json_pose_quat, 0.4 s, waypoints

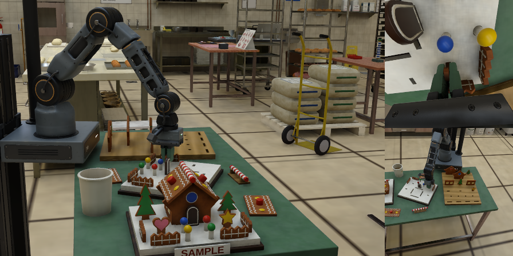R 471 -134 53, 1 0 -100, -96 28 -1, 7. Base. Camera 551 -1713 559, 0 97 -25, 100 0 1
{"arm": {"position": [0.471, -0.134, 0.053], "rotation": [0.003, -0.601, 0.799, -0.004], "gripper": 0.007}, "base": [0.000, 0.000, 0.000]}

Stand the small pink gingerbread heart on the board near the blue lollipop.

{"arm": {"position": [0.471, -0.134, 0.052], "rotation": [0.002, -0.601, 0.799, -0.004], "gripper": 0.018}}
